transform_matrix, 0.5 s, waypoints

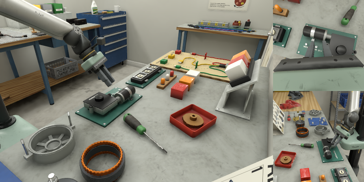R 314 446 89, 57 21 -79, 36 -93 1, 24. Base. Camera 784 -44 415, -50 72 -48, 82 57 0
matrix: 0.740 0.355 0.571 0.314 0.286 -0.935 0.211 0.446 0.609 0.007 -0.793 0.089; gripper: 0.024
base: 0.000 0.000 0.000

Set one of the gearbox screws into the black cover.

matrix: 0.733 0.388 0.558 0.311 0.307 -0.922 0.238 0.460 0.607 -0.003 -0.795 0.035
